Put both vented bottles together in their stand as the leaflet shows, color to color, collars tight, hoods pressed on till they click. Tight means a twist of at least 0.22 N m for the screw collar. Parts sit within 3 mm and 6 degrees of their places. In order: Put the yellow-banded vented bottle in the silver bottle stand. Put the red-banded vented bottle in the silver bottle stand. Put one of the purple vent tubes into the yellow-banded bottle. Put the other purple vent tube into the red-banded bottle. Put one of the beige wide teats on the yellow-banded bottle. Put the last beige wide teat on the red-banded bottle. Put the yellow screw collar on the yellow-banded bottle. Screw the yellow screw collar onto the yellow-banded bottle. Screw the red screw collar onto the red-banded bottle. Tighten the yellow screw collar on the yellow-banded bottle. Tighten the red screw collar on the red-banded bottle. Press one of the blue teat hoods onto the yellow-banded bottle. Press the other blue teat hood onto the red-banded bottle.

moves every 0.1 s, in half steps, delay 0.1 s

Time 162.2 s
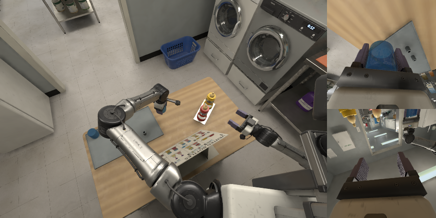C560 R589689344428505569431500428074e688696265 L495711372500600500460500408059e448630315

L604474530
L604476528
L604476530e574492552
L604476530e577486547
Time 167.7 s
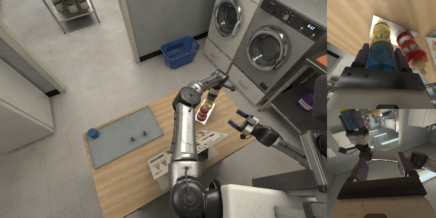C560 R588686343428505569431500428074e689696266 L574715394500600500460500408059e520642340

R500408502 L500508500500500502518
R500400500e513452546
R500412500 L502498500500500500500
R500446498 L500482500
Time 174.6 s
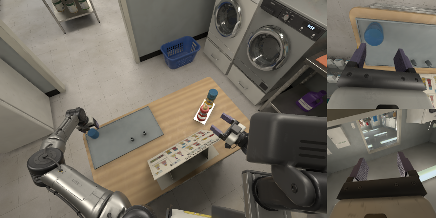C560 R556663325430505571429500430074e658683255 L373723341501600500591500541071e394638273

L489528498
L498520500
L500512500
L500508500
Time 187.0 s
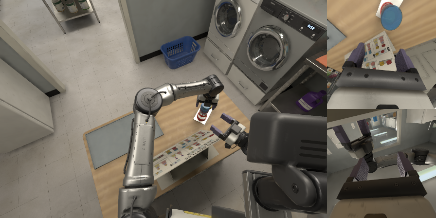C560 R556663325430505571429500430074e658683255 L551684357500600501597500477077e478618323

hold
hold
hold
hold
hold
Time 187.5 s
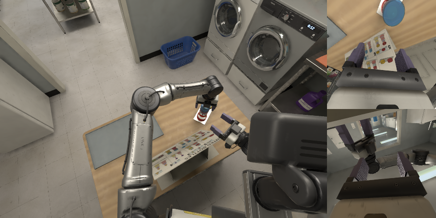C560 R556663325430505571429500430074e658683255 L551684356500600500597500477077e478618323

L502500501
hold
hold
hold
hold
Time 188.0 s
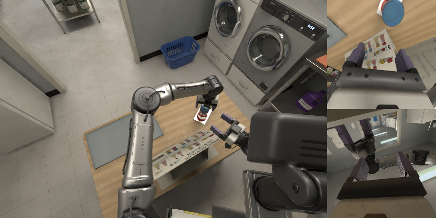C560 R556663325430505571429500430074e658683255 L551684356500600500597500477077e479618323

hold
hold
hold
hold
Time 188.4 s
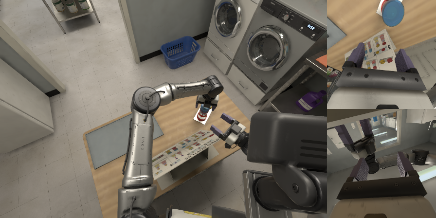C560 R556663325430505571429500430074e658683255 L551684356500600500597500477077e479618323

hold
hold
hold
hold
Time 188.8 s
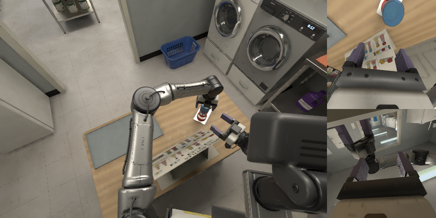C560 R556663325430505571429500430074e658683255 L551684356500600500597500477077e479618323

done
